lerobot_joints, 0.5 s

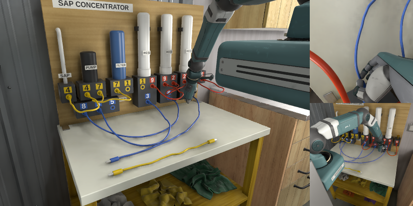R joints 19 79 63 12 -133, 713 -264 68, 54 -65 -53, -2 62 -78, 0, tips 18 35 106, 19 54 108, 7 44 74. Torso joints 877. Camera -136 478 404, 82 -48 -32, -51 -86 1
{"j1.pos": 19.2, "j2.pos": 79.1, "j3.pos": 62.6, "j4.pos": 11.9, "j5.pos": -133.1, "grip.pos": 0, "thumb_x.pos": 17.9, "thumb_y.pos": 35.0, "thumb_z.pos": 105.9, "index_x.pos": 18.8, "index_y.pos": 53.7, "index_z.pos": 107.9, "middle_x.pos": 6.6, "middle_y.pos": 43.5, "middle_z.pos": 74.4, "t1.pos": 876.8}

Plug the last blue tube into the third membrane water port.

{"j1.pos": 18.6, "j2.pos": 82.2, "j3.pos": 54.9, "j4.pos": 16.5, "j5.pos": -133.2, "grip.pos": 0, "thumb_x.pos": 17.7, "thumb_y.pos": 37.2, "thumb_z.pos": 104.7, "index_x.pos": 20.0, "index_y.pos": 48.5, "index_z.pos": 106.5, "middle_x.pos": 5.7, "middle_y.pos": 43.6, "middle_z.pos": 74.0, "t1.pos": 876.8}
